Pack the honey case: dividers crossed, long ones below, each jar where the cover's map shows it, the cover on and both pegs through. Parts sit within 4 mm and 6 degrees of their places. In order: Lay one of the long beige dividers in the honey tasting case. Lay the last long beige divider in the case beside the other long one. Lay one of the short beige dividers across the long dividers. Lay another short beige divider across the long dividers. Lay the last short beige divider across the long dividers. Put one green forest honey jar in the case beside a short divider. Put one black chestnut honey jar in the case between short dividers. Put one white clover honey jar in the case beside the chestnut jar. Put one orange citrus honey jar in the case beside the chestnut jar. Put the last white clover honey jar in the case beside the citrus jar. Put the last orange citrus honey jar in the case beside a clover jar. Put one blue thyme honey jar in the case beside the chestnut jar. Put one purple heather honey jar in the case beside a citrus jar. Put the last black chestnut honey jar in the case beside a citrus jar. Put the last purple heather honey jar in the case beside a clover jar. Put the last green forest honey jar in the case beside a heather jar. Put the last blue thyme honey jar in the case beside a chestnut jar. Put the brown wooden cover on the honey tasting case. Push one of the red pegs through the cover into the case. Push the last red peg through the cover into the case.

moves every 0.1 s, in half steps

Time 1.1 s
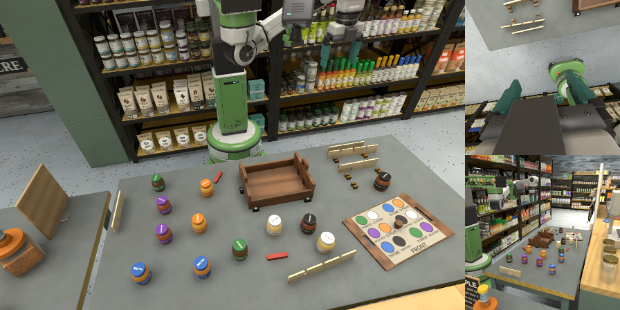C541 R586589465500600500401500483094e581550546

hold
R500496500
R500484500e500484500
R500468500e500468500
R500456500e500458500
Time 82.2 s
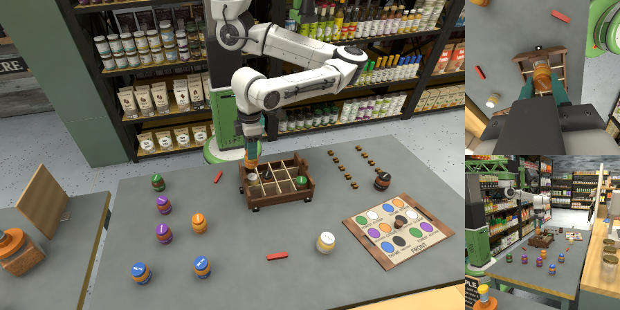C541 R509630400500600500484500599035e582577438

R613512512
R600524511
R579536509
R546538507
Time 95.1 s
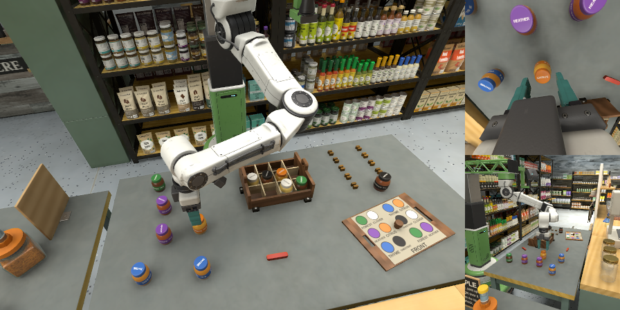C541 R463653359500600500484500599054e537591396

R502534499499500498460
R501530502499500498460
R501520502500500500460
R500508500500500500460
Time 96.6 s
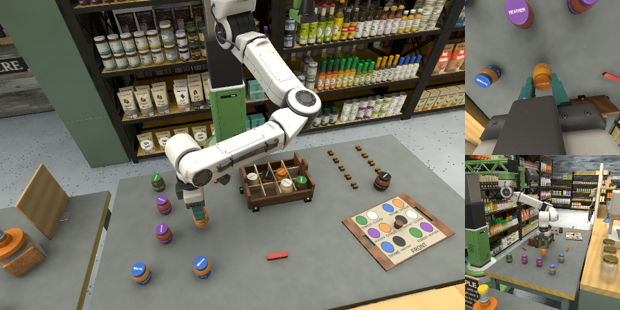C541 R465651361500600500484500599035e541589397

R577440544e579472539
R585446549e583476550
R588448551e582476557
R588450551e578478563
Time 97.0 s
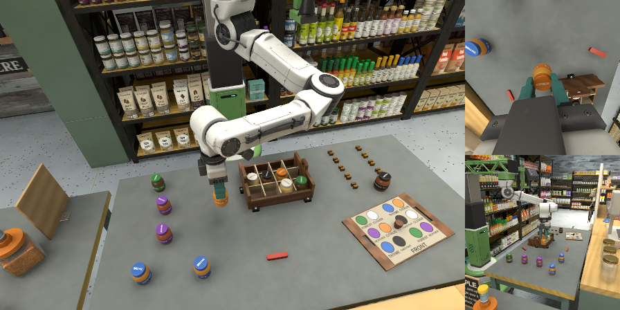C541 R481639369500600499483501599035e558584407

R590454552e576478570
R588470552e573484578
R586488551e567492585
R569514541e547504574
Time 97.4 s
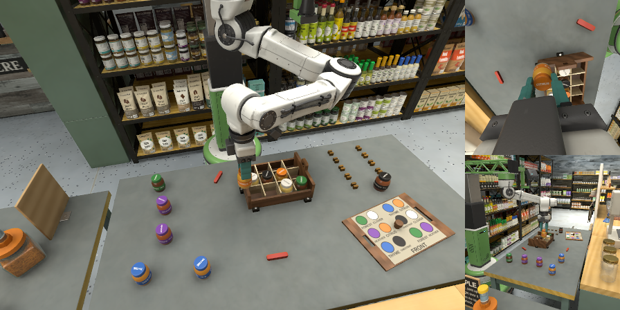C541 R502632381500600500484500599035e573581423

R548536528
R525540514
R509530505
R501516502
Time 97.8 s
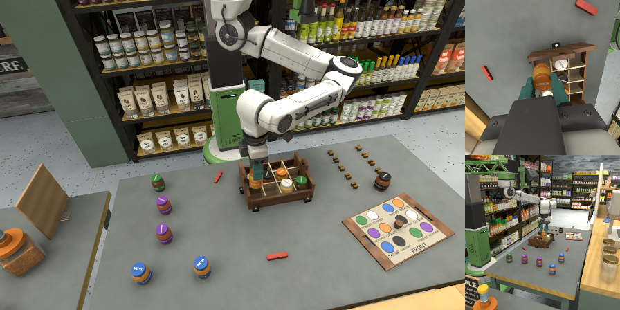C541 R509638385500600500484500599035e577584431

R500504500
hold
hold
R500510500
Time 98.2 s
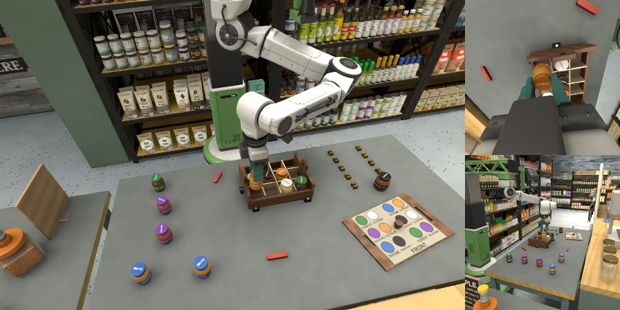C541 R509640385500600500483500599035e577585432

R500522500
R500532500
R500536500
R498538501
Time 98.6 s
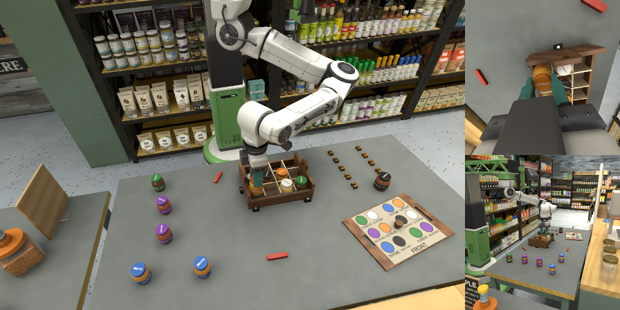C541 R509647385500600500484500599035e576588433

R498538501
R498538501
R500536500
R500526500
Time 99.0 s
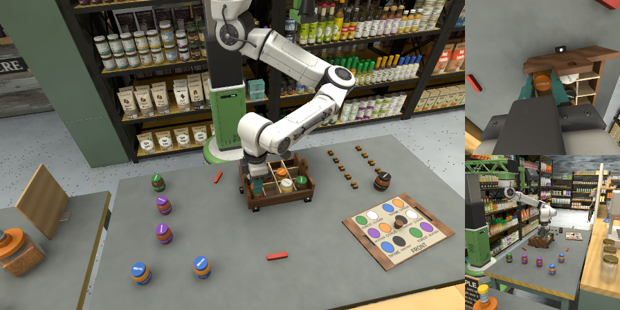C541 R509656385500600500484500599035e575593434

R500518500500500500510
R500508500500500500507
hold
hold
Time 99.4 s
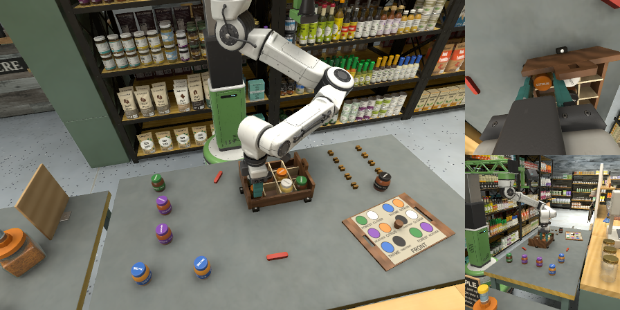C541 R509657385500600500484500599042e575594434

hold
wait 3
R500484500
R499466498500500500512
R494438490e504466477
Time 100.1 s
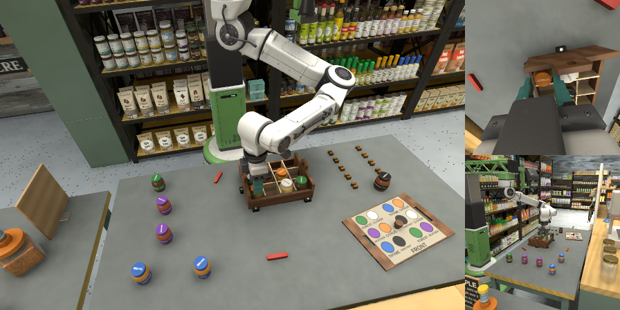C541 R509654385500600500484500599042e575592434

R485420478e497456460
R468422453e478460436
R451442429e458470418
R438470413e441480410
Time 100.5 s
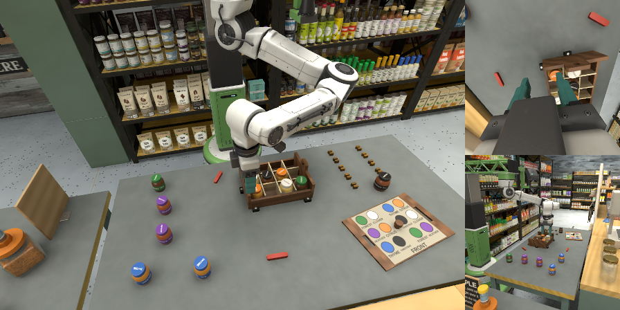C541 R501638373500600500484500599054e571584422

R436490407e432490413
R437508405e429496421
R437516405e423498428
R437522405e419500434
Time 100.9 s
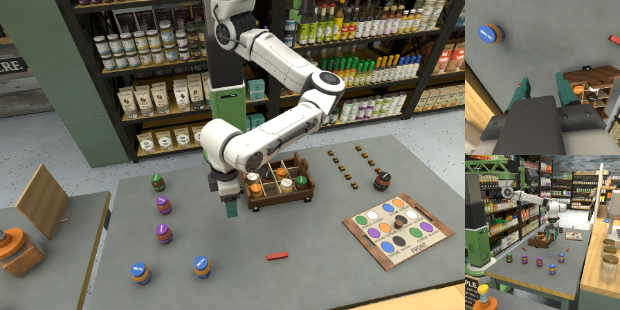C541 R487640353500600501484499599054e555583404

R435526405e411500437
R438528407e410500444
R439526408e403498447
R445528414e406498456
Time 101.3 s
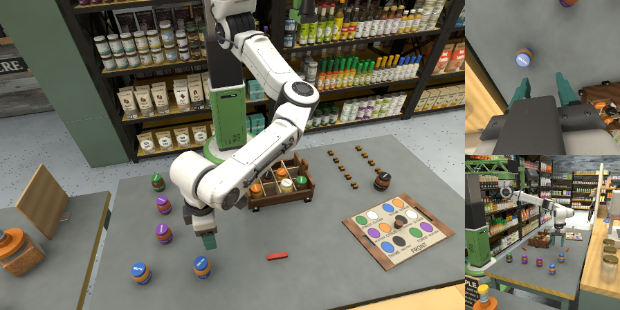C541 R474645334500600501484499599054e535582392

R453530426e415498468
R470528452
R485524474
R497516488
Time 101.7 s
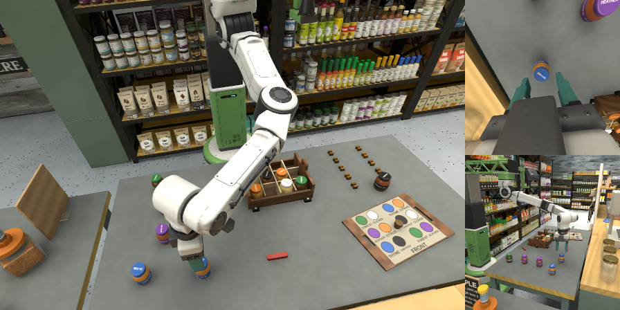C541 R468650325500600501484499599054e521582387

hold
R500500500
hold
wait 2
R503510501
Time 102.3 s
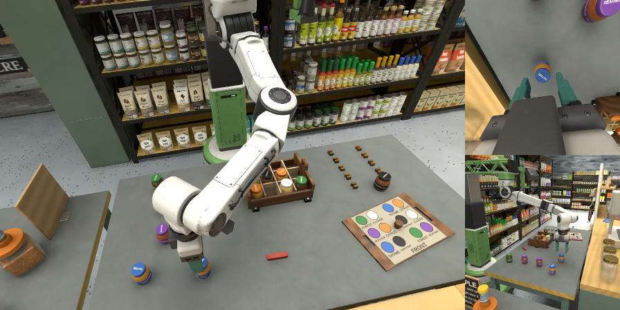C541 R468651325500600500484500599054e521583387

R504520500
R504530500
R502532499500500500460
R500528500500500500460
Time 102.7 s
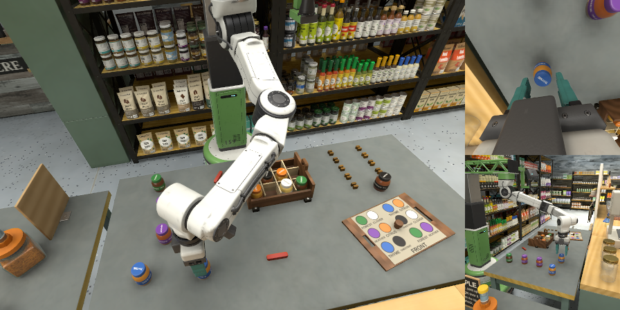C541 R468656325500600500484500599054e520586388

R500518500500500500460
R500508500
R500504500500500500460
R498500501500500500460
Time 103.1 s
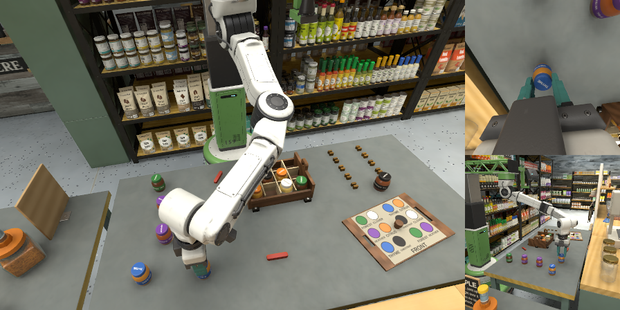C541 R468659325500600500484500599035e519587388

R499500503500500500490
R499500503498500501490
R500500500500500500490
hold
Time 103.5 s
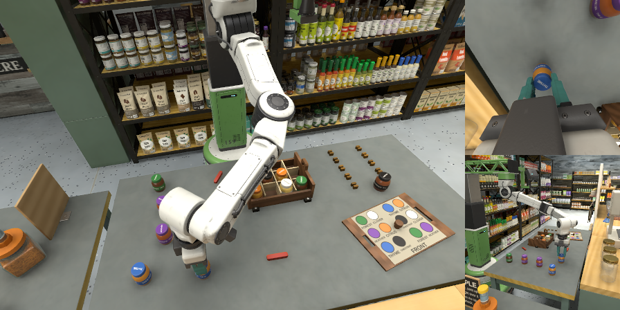C541 R468659325500600500484500599035e520587388

R500500500500500500500
hold
hold
R500486500
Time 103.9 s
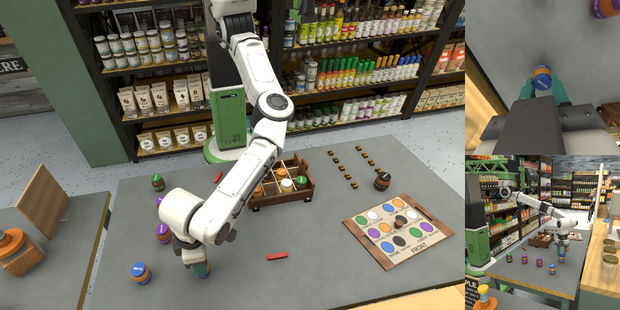C541 R468659325500600500484500599035e520587388

R502470504
R512448514
R527438530e556476510
R545444551e581480523
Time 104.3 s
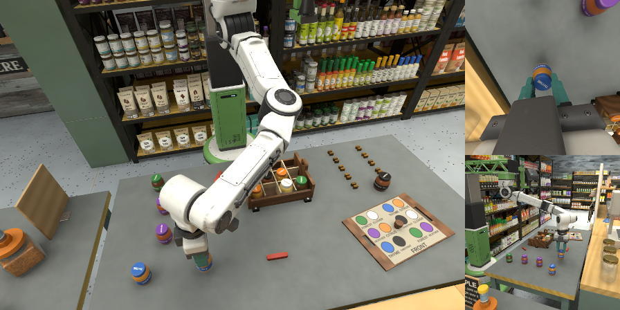C541 R471650328500600500484500599035e526584389

R559458571e596492539
R568470582e600500550
R570474586e596502556
R570476586e590502561
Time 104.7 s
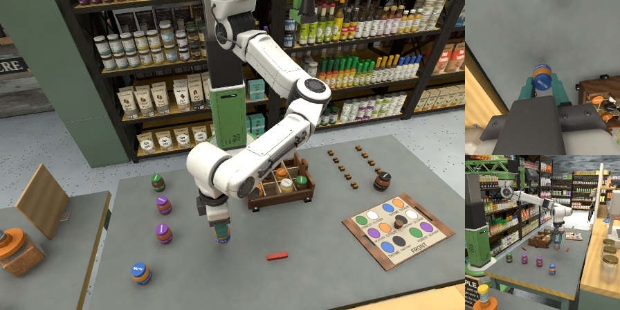C541 R484643344500600499484501599035e547583398

R572476585e585500565
R572478585e581500571
R571478583e578494574
R569478584
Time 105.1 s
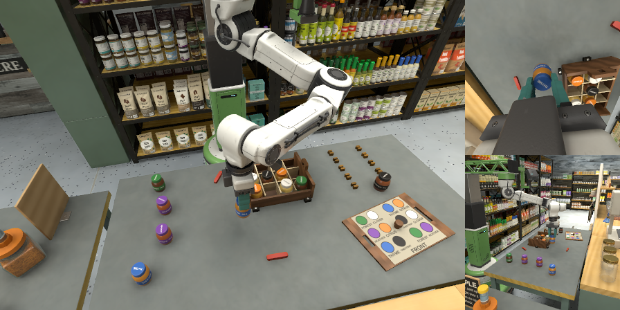C541 R498639359500600499484501599035e564583413

R570478586
R572480585
R571484583
R561498575
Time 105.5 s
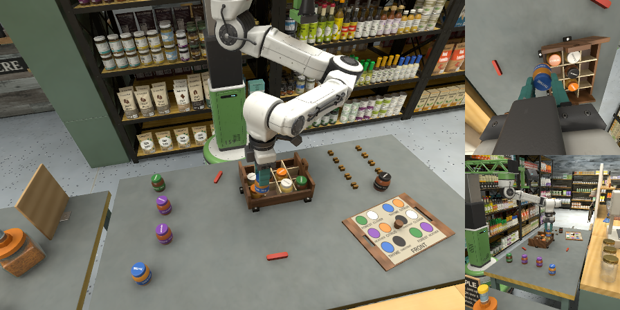C541 R514635378500600500484500599035e578582431

R548514560e533502575
R530522537
R513522516
R502514506
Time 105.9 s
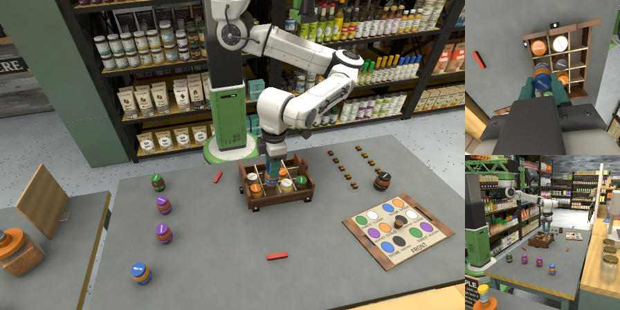C541 R522638387500600500484500599035e582584443

R501504502
hold
hold
R500508500
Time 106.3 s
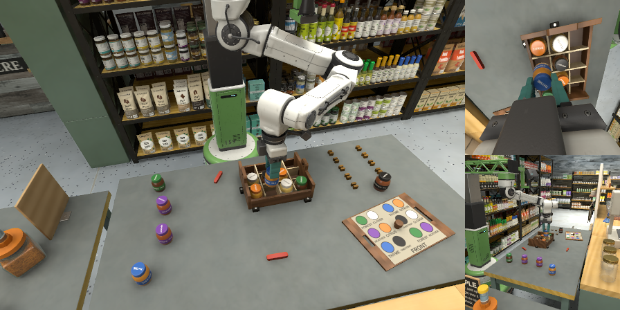C541 R522640387500600500484500599035e582584443

R500522500
R500532500
R500536500
R500538500
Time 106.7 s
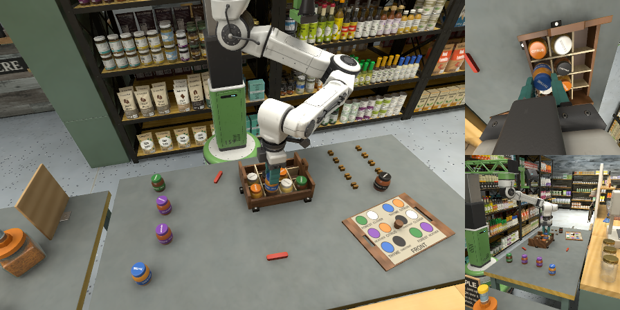C541 R522647387500600500484500599035e581588444

R500538500
R500536500
R498534501
R498526501
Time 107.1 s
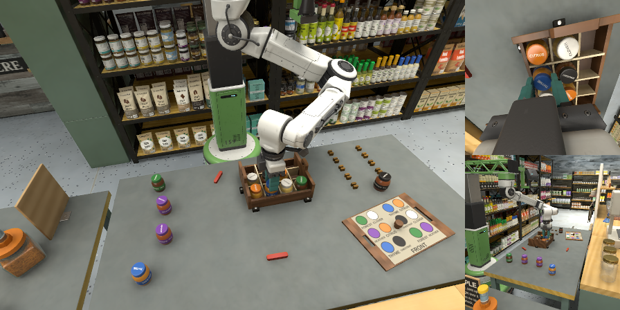C541 R522655387500600500484500599035e580592445

R500518500500500500510
R500508500500500500507
R500502500
hold
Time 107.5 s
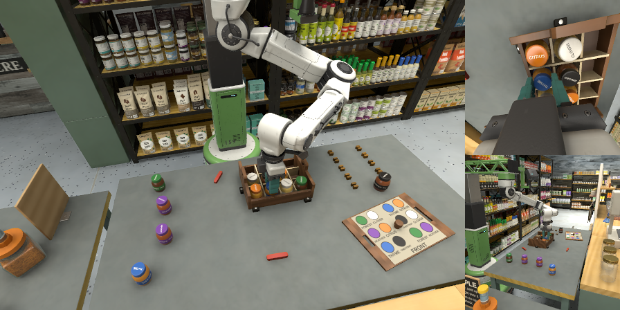C541 R522657387500600500484500599036e580593446

hold
hold
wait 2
R498486501
R498470501
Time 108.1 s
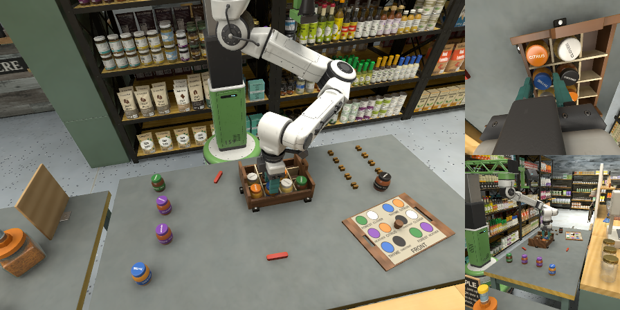C541 R522656387500600500484500599042e580593445

R487452495
R471442486500500500512
R443450476e482480434
R419464466e464488413
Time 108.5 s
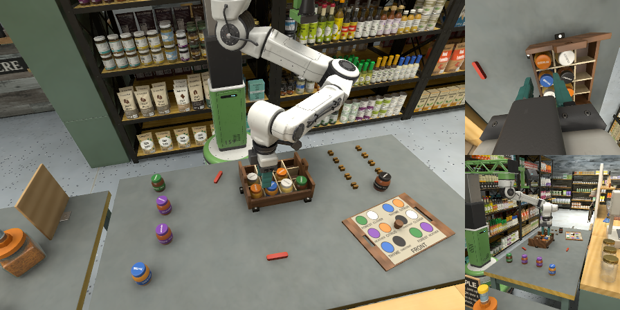C541 R515646384500600500484500599042e578589438

R405482459e451502406
R403494458e438508407
R401502458e434510413
R401504458e427508417
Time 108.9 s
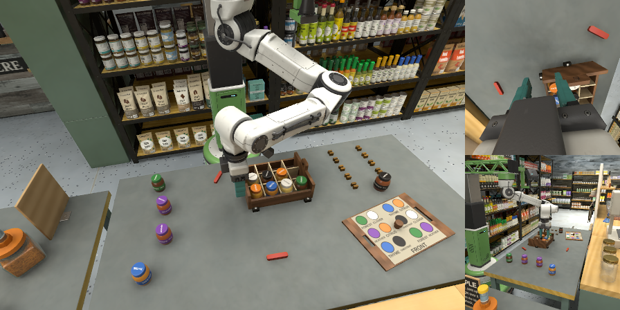C541 R492644375500600501484499599053e566589418

R401508458e424510425
R403506458e422504430
R401506458e417502435
R400506457e415500440
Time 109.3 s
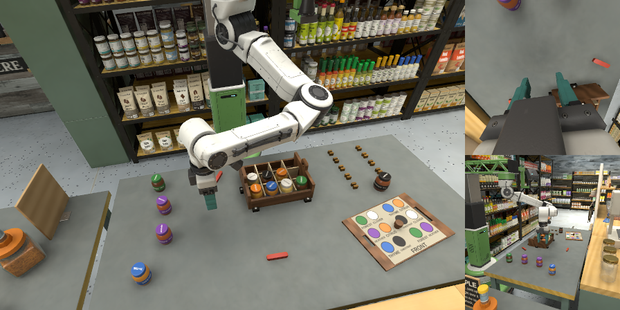C541 R471645366500600501484499599054e548590402

R401506458e411500446
R403506458e411496452
R403506458e406492456
R405506459e407492463
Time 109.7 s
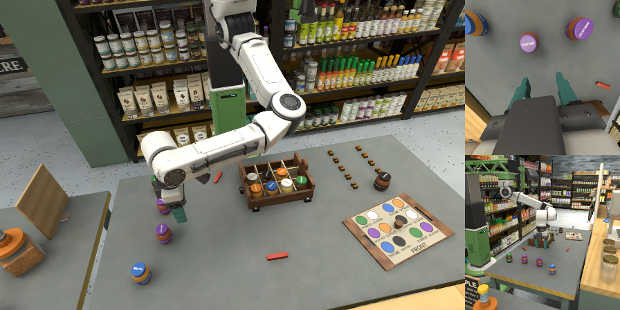C541 R450647357500600501484499599054e528590392

R413508462e415494472
R429512469e427496480
R452514478e451498490
R476516488
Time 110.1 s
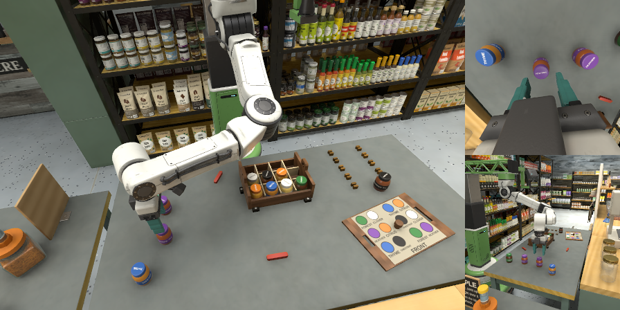C541 R437650352500600501484499599054e512589387

R491510495
hold
hold
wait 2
R500510500
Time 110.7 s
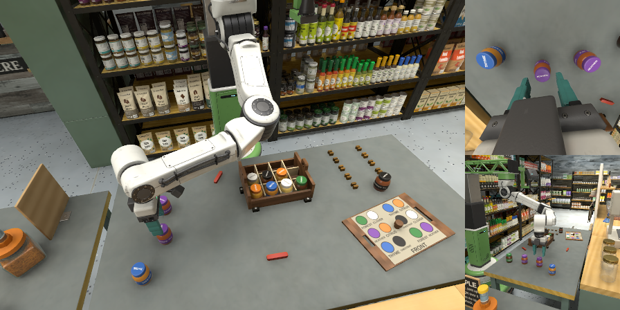C541 R436651352500600500484500599054e511589387

R502520499
R502530499
R500534500498500501460
R500530500498500501460
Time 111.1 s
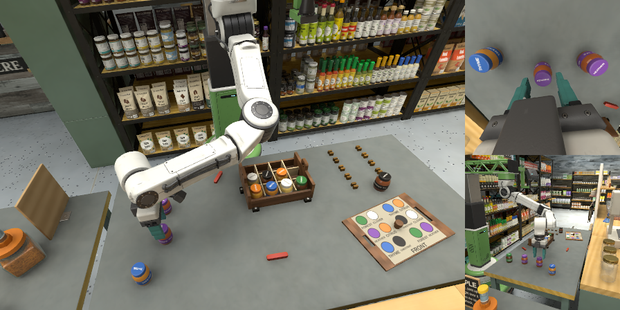C541 R437656351500600500484500599054e510592388

R500518500500500500460
R500508500500500500460
R499502503500500500460
R500500500500500500464
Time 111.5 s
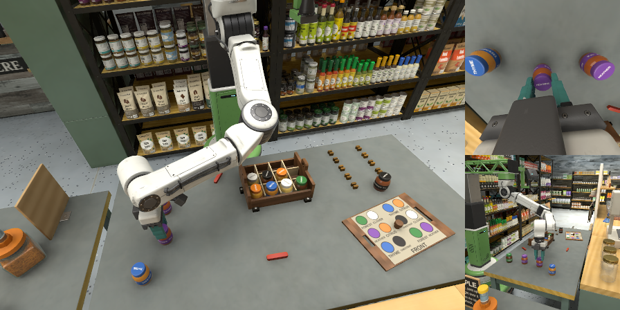C541 R437659351500600500484500599035e510593389

hold
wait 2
R500484500
R503466503
R516438508
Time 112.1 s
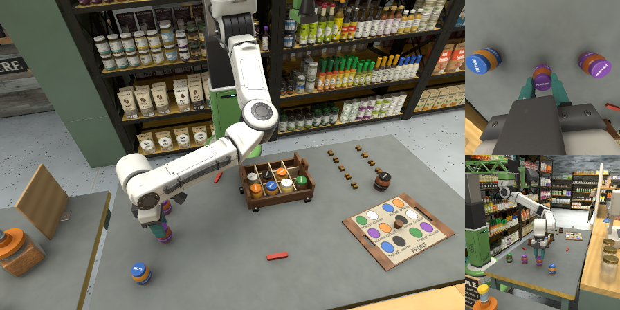C541 R437656351500600500484500599035e511592388

R535422518e548466496
R562424529e573468505
R582440542e590484519
R596456549e599492531
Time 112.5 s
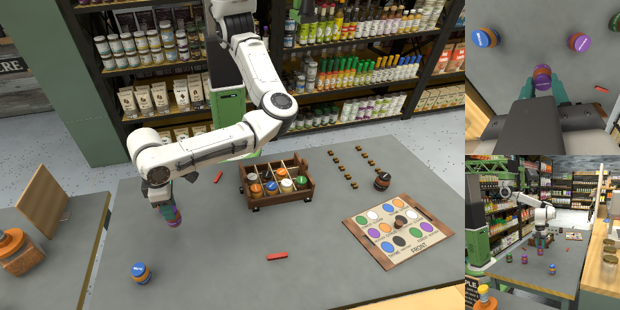C541 R446643356500600499484501599035e525587390

R601466552e601498541
R603474551e600498548
R604478553e598498555
R604480553e595498563
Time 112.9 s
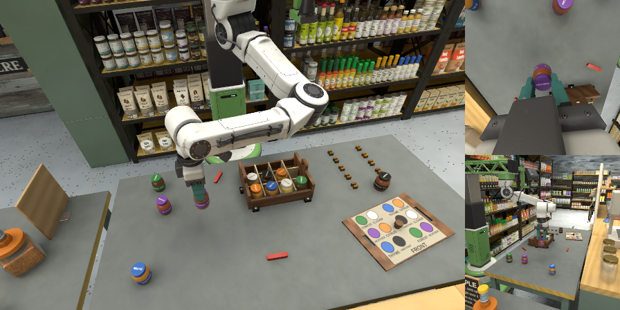C541 R470636367500600499484501599035e546587399

R604480553e593492568
R603478551e595464569
R604478553e592458577
R604480553e586470588
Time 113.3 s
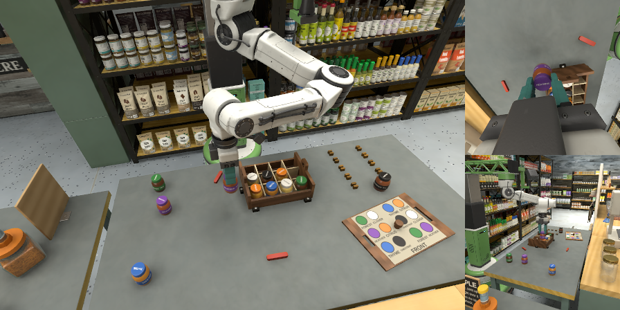C541 R492632378500600499484501599035e566581414

R602480553e577484598
R604480553e571484605
R603478551e562484609
R601480552e553484612
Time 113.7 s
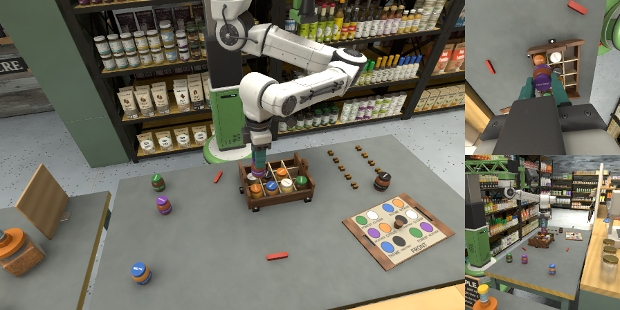C541 R511628387500600500484500599035e581578436

R601480552e546480617
R604486553e538480625
R600494550
R587512544
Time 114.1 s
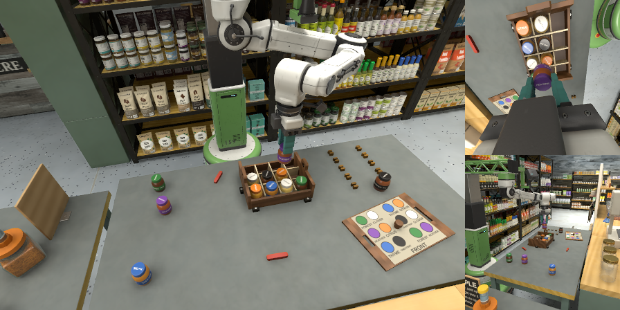C541 R533625398500600500484500599035e589575461

R571528536
R541532522
R517528510
R503516501
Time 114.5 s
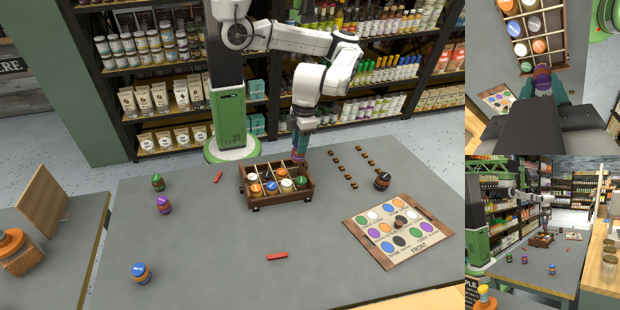C541 R545632404500600500484500599035e589578474

hold
R500498500
hold
R500500500
R499510498
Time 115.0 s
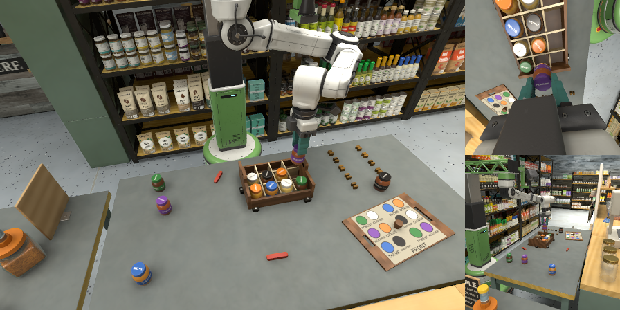C541 R545633404500600500484500599035e589578474

R499524498
R498538501
R498548501
R498548501
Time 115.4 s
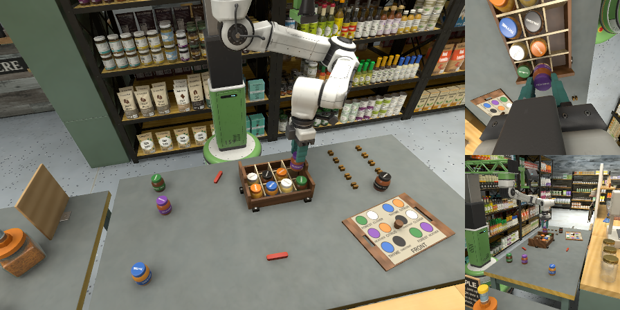C541 R545640404500600500484500599035e588583475

R500544500
R500540500
R500538500
R500540500
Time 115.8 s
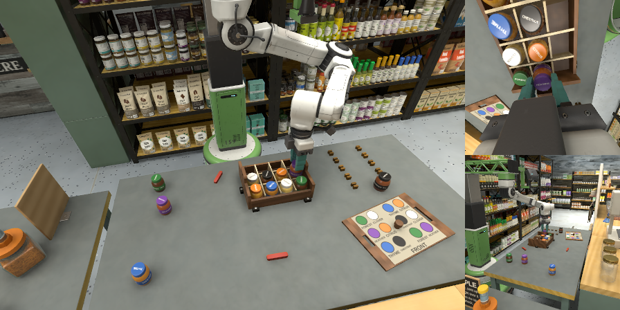C541 R545651404500600500484500599035e587588476

R500540500
R501530502
R499518503500500500510
R498508501500500500507
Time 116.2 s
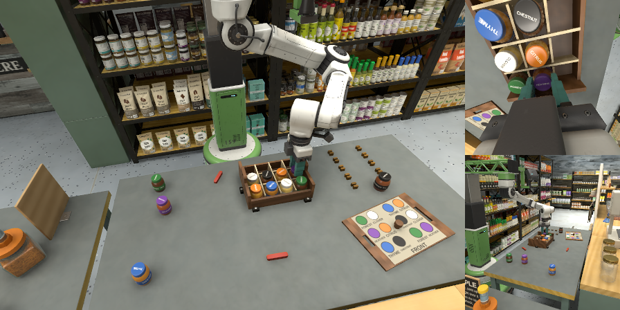C541 R545657404500600500484500599035e585591476

hold
hold
R500500500
hold
